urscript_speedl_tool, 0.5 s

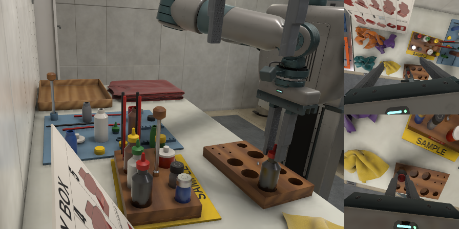R 260 303 628, -1 100 0, -48 -1 88, 25. L 120 41 476, 0 100 0, -63 0 78, 128. Base. Camera 429, 2 34 94, 100 -7 0

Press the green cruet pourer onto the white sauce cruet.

speedl(in_tool([0.001, 0.001, -0.006, 0.00, 0.00, 0.00]), a=5) # right
rq_move(181) # right
speedl(in_tool([0.000, 0.000, 0.000, 0.00, 0.00, 0.00]), a=5) # left
rq_move(0) # left
set_base([0.000, 0.000, 0.000])
